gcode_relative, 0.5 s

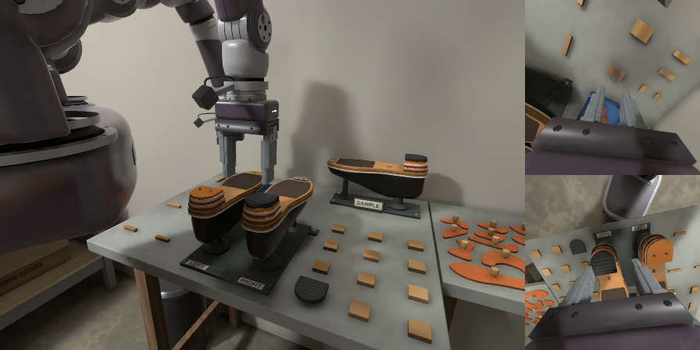R 329 -48 208, -1 1 -100, -52 85 1, 67. L 462 306 113, 0 0 -100, 63 77 -1, 30. Base. Camera 107 -452 359, 50 80 -32, 85 -53 -1

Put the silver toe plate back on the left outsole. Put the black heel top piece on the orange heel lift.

T1 G91 G1 X46.1 Y-92.9 Z-29.7
T2 G91 G1 X-0.1 Y7.4 Z-30.0 A0.1 B0.2 C-17.4 S29.7
